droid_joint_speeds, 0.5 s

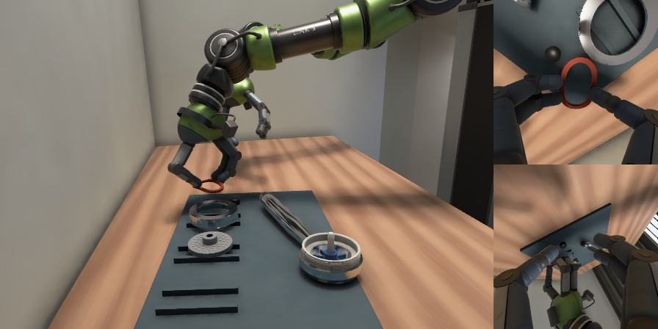R joints -14 6 86 11 -59 -132, 531 -5 112, -10 63 -77, -88 31 36, 45, tips 0 -31 145, 12 31 147, -12 31 147. L joints -16 23 57 -32 -55 -123, 629 112 48, -3 -1 -100, 88 47 -4, 29, tips 0 24 129, 12 -23 131, -12 -23 131. Torso joints 743. Camera 671 728 268, -18 -94 -29, -98 19 -4

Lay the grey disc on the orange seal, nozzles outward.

[0.00, 0.00, 0.00, 0.00, 0.00, 0.00, 0.64, 0.000, 0.000, 0.000, 0.000, 0.000, 0.000, 0.000, 0.000, 0.000, 0.39, -0.41, 0.67, 0.26, -0.11, -0.50, 0.77, 0.000, 0.000, 0.000, 0.000, 0.000, 0.000, 0.000, 0.000, 0.000, 0.000]
